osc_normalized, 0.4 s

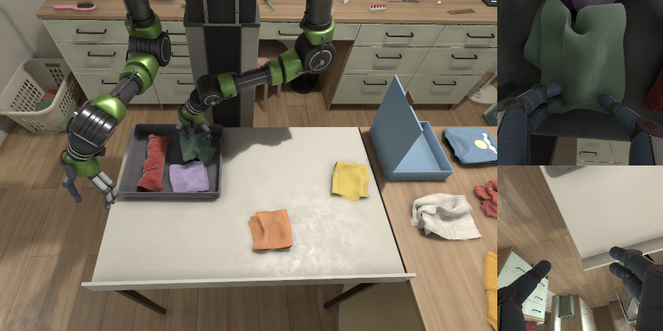R 465 -352 161, 42 0 -91, 20 98 9, 77, tips 0 -48 145, 12 46 146, -12 46 146. L 139 -114 34, 0 -1 -100, -1 -100 1, 45, tips 0 32 145, 12 -31 146, -12 -30 146. Base. Camera 828 35 868, -55 5 -83, 4 100 3

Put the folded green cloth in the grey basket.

[0.000, 0.000, 0.000, 0.000, 0.000, 0.000, -0.23, 0.000, 0.000, 0.000, 0.000, 0.000, 0.000, 0.000, 0.000, 0.000, 0.005, 0.003, -0.087, 0.020, -0.001, 0.000, 0.28, 0.000, 0.000, 0.000, 0.000, 0.000, 0.000, 0.000, 0.000, 0.000, 0.000, 0.000, 0.000]
